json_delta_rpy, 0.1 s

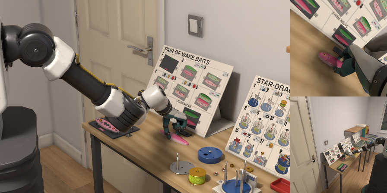R 364 -663 16, 0 0 -100, 43 -90 0, 15, tips 15 25 124, 15 66 125, 7 44 72, -10 40 63, -21 39 57. Base. Camera -1195 -222 837, 91 -19 -38, -22 -98 -2

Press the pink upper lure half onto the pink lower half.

{"arm": {"grip": 0.01, "thumb": {"thumb_x": 0.8, "thumb_y": 1.4, "thumb_z": 0.9}, "middle": {"middle_x": 0.0, "middle_y": 0.0, "middle_z": -1.2}, "ring": {"ring_x": 0.0, "ring_y": 0.0, "ring_z": -1.3}, "little": {"little_x": 0.0, "little_y": 1.0, "little_z": -1.2}}}
